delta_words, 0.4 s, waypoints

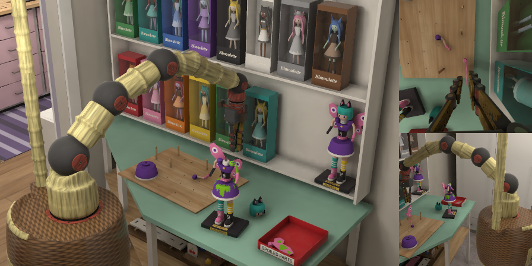R 139 1120 2183, -2 100 1, 64 1 77, 15. Base. Camera 2064, 0 44 90, 100 1 0

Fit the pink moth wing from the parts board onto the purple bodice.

R left 3 down 23 away 10 tipnear 1 cw 3
